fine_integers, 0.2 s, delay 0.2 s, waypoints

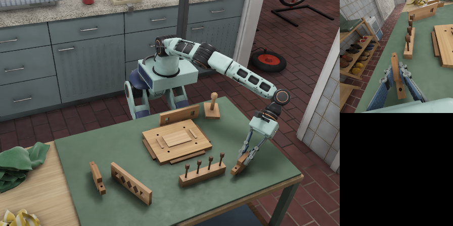R 755 -12 69, 31 -70 -64, -92 -40 -1, 17. Base. Camera 1416 -725 1017, -68 38 -63, 44 90 6
75471,-1154,6942,20821,-13714,9808,1707,0,0,0

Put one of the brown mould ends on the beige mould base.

75171,-1490,10486,20828,-13711,9713,972,-4,-16,0
